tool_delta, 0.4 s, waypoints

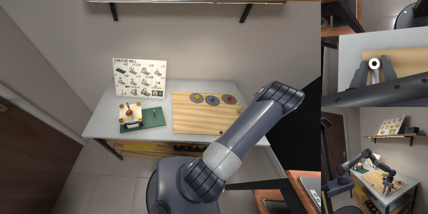R 606 656 314, 8 86 -50, -99 0 -16, 31. Base. Camera 680, 0 78 62, 100 0 0

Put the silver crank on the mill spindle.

R502500497500499500469 B501500501
